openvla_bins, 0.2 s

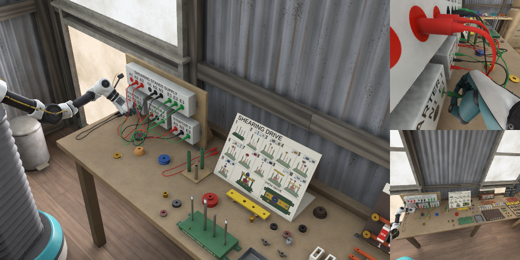R -312 -96 2160, 42 43 80, 62 50 -60, 2, tips 18 34 107, 19 56 108, 7 45 62, -10 43 56, -22 42 51. Base. Camera 1271, 0 -81 -59

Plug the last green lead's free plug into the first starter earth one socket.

129 125 127 128 128 128 0 128 128 128 128 128 128 128 128 128 128 128 128 128 128 128 128 128 128
